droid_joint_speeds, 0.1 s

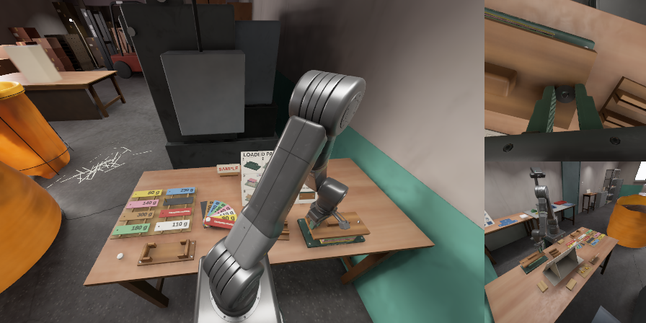R joints 53 40 106 0 33 -75, 248 -360 101, 1 0 -100, -37 93 -1, 22. Torso joints 531. Base. Camera -85 -10 763, 76 -7 -64, -10 -100 0

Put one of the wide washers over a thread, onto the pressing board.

[0.01, 0.02, 0.00, 0.00, -0.02, -0.01, 0.83, 0.000, 0.000, 0.000, 0.00]
